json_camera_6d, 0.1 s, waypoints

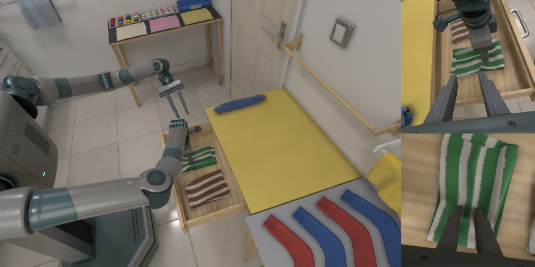R -54 133 1164, 16 61 77, 29 72 -63, 23. L -92 -98 1127, 41 90 15, -91 40 6, 39. Base. Camera 1641, -9 -63 -77
{"right": {"position": [-0.054, 0.133, 1.164], "rotation": [0.945, -0.322, 0.060, 0.286, 0.721, -0.631], "gripper": 0.023}, "left": {"position": [-0.092, -0.098, 1.127], "rotation": [0.012, 0.164, -0.986, -0.914, 0.401, 0.056], "gripper": 0.039}, "base": [0.000, 0.000, 0.000]}

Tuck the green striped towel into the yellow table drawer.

{"right": {"position": [-0.054, 0.134, 1.165], "rotation": [0.943, -0.327, 0.056, 0.289, 0.724, -0.626], "gripper": 0.028}, "left": {"position": [-0.092, -0.098, 1.127], "rotation": [0.020, 0.173, -0.985, -0.912, 0.407, 0.053], "gripper": 0.039}, "base": [0.000, 0.000, 0.000]}
